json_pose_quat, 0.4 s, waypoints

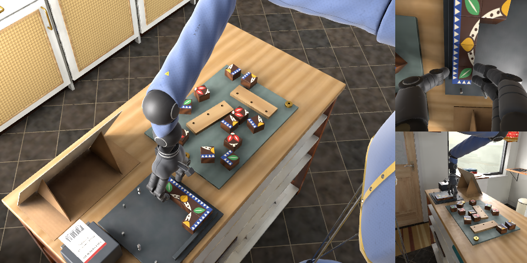R 675 -10 48, 1 0 -100, 37 93 1, 53, tips 0 -38 176, 15 37 178, -15 37 178. Base. Camera 396 609 1189, 18 -58 -79, -95 -31 1
{"arm": {"position": [0.675, -0.010, 0.048], "rotation": [0.003, 0.190, 0.982, 0.003], "gripper": 0.053, "thumb": [0.000, -0.038, 0.176], "index": [0.015, 0.037, 0.178], "middle": [-0.015, 0.037, 0.178]}, "base": [0.000, 0.000, 0.000]}

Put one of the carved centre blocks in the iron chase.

{"arm": {"position": [0.681, -0.030, 0.090], "rotation": [0.004, 0.194, 0.981, 0.002], "thumb": [0.000, -0.037, 0.176], "index": [0.015, 0.038, 0.178]}, "base": [0.000, 0.000, 0.001]}
